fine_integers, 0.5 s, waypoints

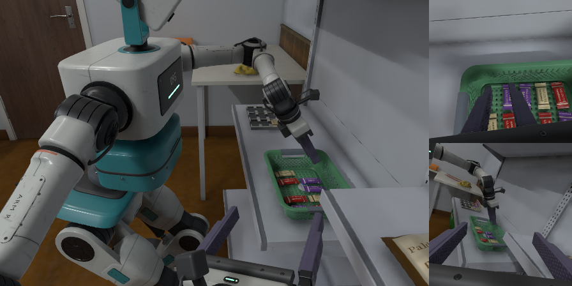R 399 -338 250, 30 95 -7, 92 -27 27, 128. L 543 122 97, 51 16 -84, 30 -96 0, 32. Base. Camera 364 -694 589, -14 86 -50, 99 16 -1
39943,-33782,25047,-13789,-13350,-15746,12800,54289,12236,9681,-29022,-4370,-8489,3210,0,0,0

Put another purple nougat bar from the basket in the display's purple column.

39937,-33793,25041,-13806,-13339,-15767,12800,55822,6806,6579,-29797,-1599,-8816,3210,-1,0,4
